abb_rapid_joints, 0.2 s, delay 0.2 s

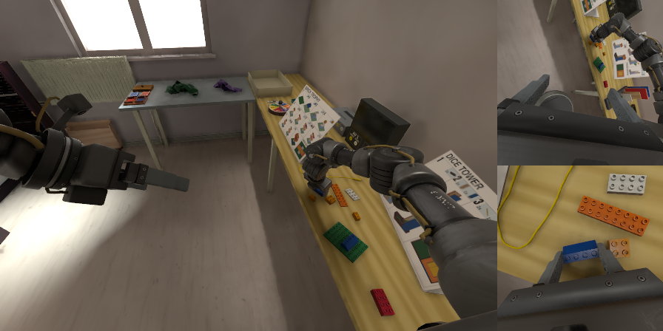R joints 74 29 -100 53 -66 -28 -3, 650 -435 24, 20 -40 -89, -89 -46 0, 62. L joints 163 29 -147 144 -5 3 -9, 382 99 449, 30 -60 -74, -51 -76 41, 110. Torso joints 776. Base. Camera 132 -15 698, 73 -13 -67, -18 -98 0
T_ROB_R: MoveAbsJ [73.5,29.0,-99.7,52.8,-66.1,-27.5,-2.8], vmax, fine, tool0;
T_ROB_R: g_MoveTo 62.1;
T_ROB_L: MoveAbsJ [163.3,29.4,-146.8,143.9,-5.3,3.3,-9.3], vmax, fine, tool0;
T_ROB_L: g_MoveTo 110.0;
Set_torso [776.0];
Set_base [0.0,0.0,0.0];

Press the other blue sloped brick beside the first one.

T_ROB_R: MoveAbsJ [78.4,35.6,-98.1,66.3,-71.0,-27.9,-4.2], vmax, fine, tool0;
T_ROB_R: g_MoveTo 52.1;
